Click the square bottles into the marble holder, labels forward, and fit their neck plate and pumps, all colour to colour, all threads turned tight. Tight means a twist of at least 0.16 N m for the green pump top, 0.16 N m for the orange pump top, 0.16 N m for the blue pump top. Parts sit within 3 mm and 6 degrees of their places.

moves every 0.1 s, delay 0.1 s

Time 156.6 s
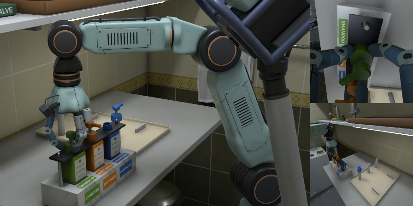C518 R454605489500600500439500579025t500480645i518509645m482512645e538551509

R501504501500502499500i466487476m529476476
hold
R501505501500503500500
R501505501500519500500
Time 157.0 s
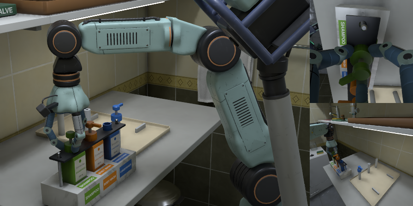C518 R454605489500600500443500582025t500480645i517510645m481512645e538551509

R501505501500534500500
R501505501500525499500
R502504501501510499500
hold
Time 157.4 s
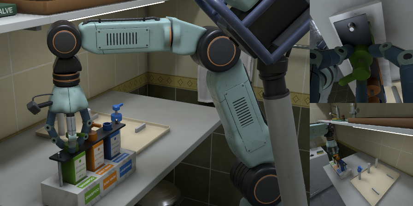C518 R454605489501600500472500596025t500480645i517509645m481511645e538551509

R502504501500500500500m529475476
hold
hold
R502505501500523500500
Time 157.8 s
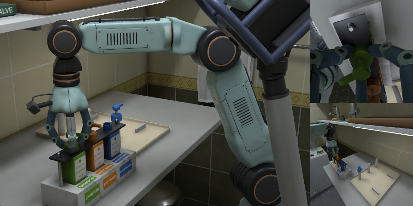C518 R454605489500600500472500596025t500480645i517509645m481511645e538551509

R502505501500543500500
R502504501500531499500
R502504500500512499500i465488477
hold
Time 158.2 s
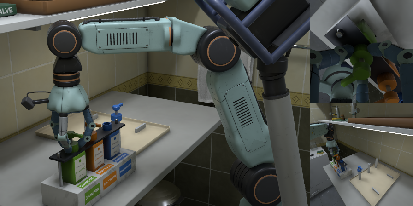C518 R454605490501600500512500599025t500480645i519508645m483513644e538551509

Ri464490477m527473476
hold
hold
Ri463491476m527472475
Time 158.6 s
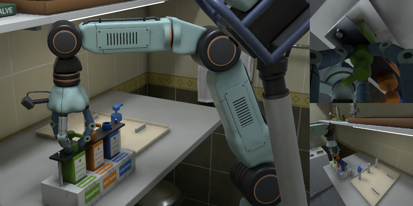C518 R454605490501600500512500599025t500480645i519508645m483513644e538551509

hold
hold
hold
Ri463492476m527471475
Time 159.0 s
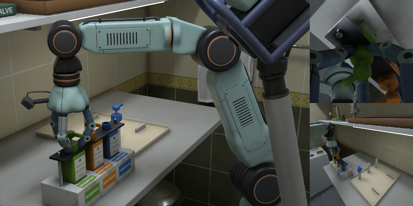C518 R454605490500600500512500599025t500480645i519508645m483513644e538551509

R502504498
hold
Ri462492476m526470474
hold
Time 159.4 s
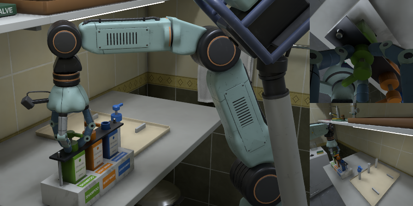C518 R454605490500600500512500599025t500480644i519509645m483513644e538551509

hold
hold
hold
Rt501524487i462493476m526469475
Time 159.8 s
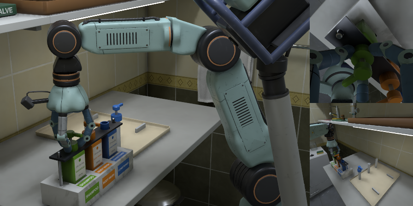C518 R454605490500600500512499599025t500481644i519509645m483513644e538551509

hold
hold
Rt501523487i461493475m526469474
hold
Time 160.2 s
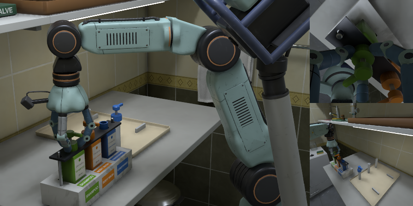C518 R454605490500600501512499599025t500481644i520510645m483513644e538551509

hold
hold
hold
R504504497500502499500t501522488i460493475m526468474
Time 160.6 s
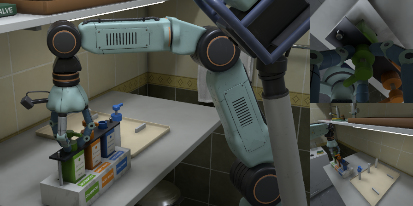C518 R453605490500600501512499599025t500482644i520510645m483512644e538551509

Rt500523486i466482476m531480477
hold
hold
Ri463484476m528477478
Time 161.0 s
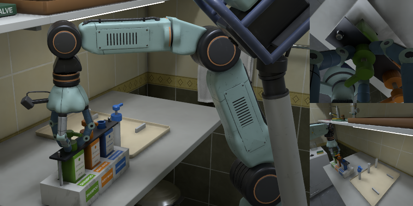C518 R454606490500600501513499599025t500482644i522508645m485514644e538551509

hold
hold
hold
Ri462486475m527476477
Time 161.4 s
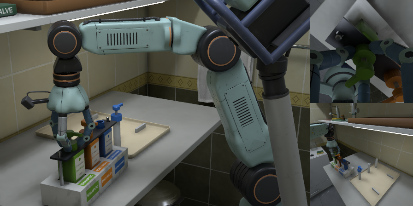C518 R454606490500600501514499599025t500482644i522508645m485515644e538551509

hold
hold
Ri462487475m526475477
hold
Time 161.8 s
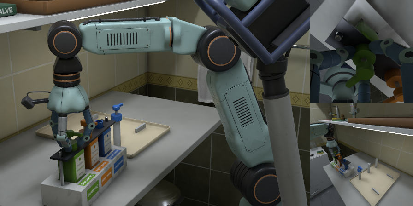C518 R454606490500600501514499599025t500482644i522508645m485515644e538551509

hold
Rt500522487i461488475m526474477
R502504497500502499500
R502504497499513499500
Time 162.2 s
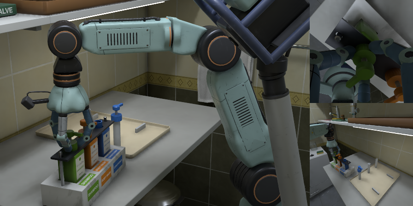C518 R454606490500600501514499599025t500482644i522507645m485515644e538551509

R503504497499522499500m525473477
R502503497499517499500i460490475m524471478
R502503497500507499500i458494475m521470479
Rt501522487i456495474m519468478
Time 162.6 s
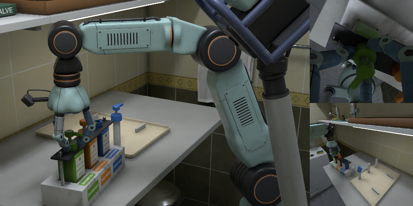C518 R454606490500600501534499594026t500482643i525503645m489517643e538551509

hold
Rt501522487i456496474m519467478
hold
Rt501522487i455498474m518466478
